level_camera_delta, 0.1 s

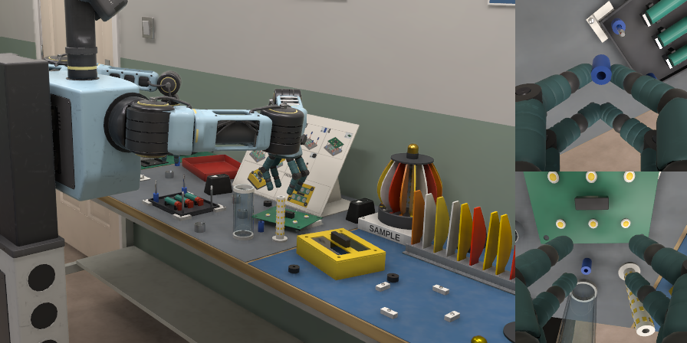R 79 491 1682, 0 100 -1, 81 0 -59, 43, tips 18 -30 131, 19 30 131, -19 30 131, -19 -30 131. L -247 485 1937, 0 100 1, 7 1 -100, 9, tips 18 12 131, 19 -12 131, -19 -6 128, -19 5 128. Base. Camera 604, 1 26 97, 100 -2 0

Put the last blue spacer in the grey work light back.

R499537517501500499501t500499500i500500500m500500500r500500500 L537498450499434500491t500486494i500525486m500516491r500483491
